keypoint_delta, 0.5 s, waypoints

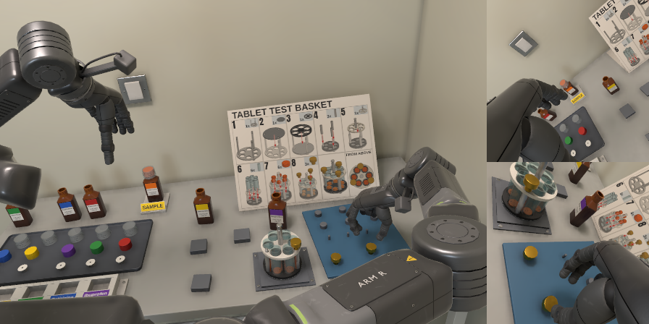R 224 642 697, -1 100 0, -81 -1 58, 36, tips 15 21 125, 24 72 126, 7 73 125, -10 40 66, -21 39 59. L -271 315 643, 0 100 0, -2 0 -100, 96, tips 15 12 123, 21 -106 124, 4 -106 125, -13 -107 122, -28 -104 102. Base. Camera 721, -6 51 86, 99 11 0

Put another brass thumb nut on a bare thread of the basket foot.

R510518501499499505504499497t500500500i500500500m500499500r500500499l500500500 L500499499499500500499500500 B500500500
